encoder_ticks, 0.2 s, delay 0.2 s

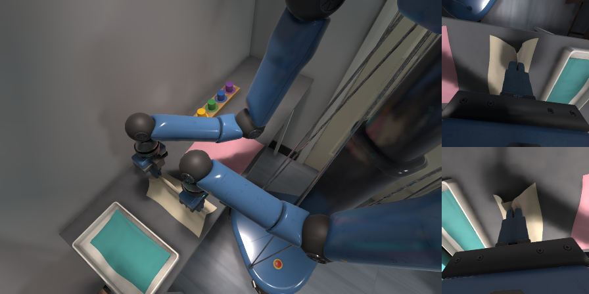R joints 4 8 103 4 -106 -127, 497 -231 102, 9 6 -99, -83 -55 -11, 2. L joints -46 11 99 -6 -109 -12, 392 -73 101, 9 5 -99, 83 55 10, 2. Torso joints 713. Base. Camera 392 158 748, -18 -53 -83, -94 33 -1
2095,2141,3221,2092,839,606,2,1526,2178,3171,1979,811,1907,2,713,0,0,2048

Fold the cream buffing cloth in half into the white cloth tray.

2131,2122,3313,2172,847,597,0,1475,2191,3221,1852,762,1900,3,713,0,0,2048
